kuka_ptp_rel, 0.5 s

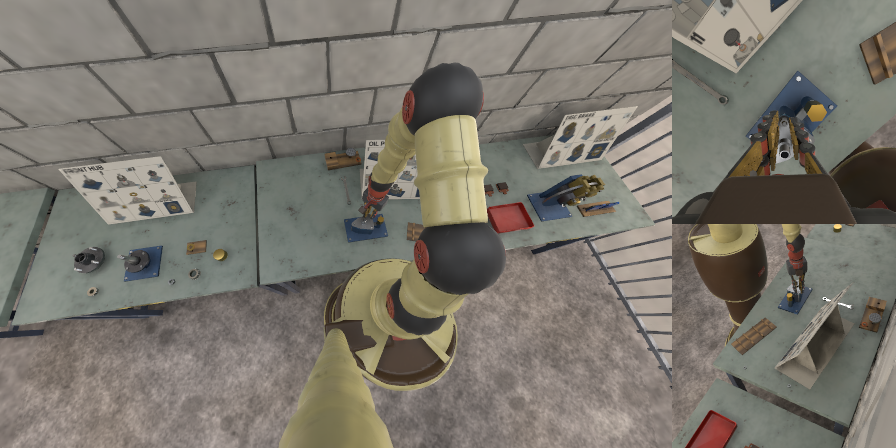R joints 3 15 47 106 -1 12 44, 436 -21 102, 0 0 -100, -73 -69 0, 17. Torso joints 410. Base. Camera 35 184 1027, 37 -5 -93, -12 -99 0

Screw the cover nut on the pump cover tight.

PTP_REL {A1 0.22, A2 0.04, A3 -0.07, A4 0.05, A5 1.90, A6 0.05, A7 -4.86}
GRIP(6.5)
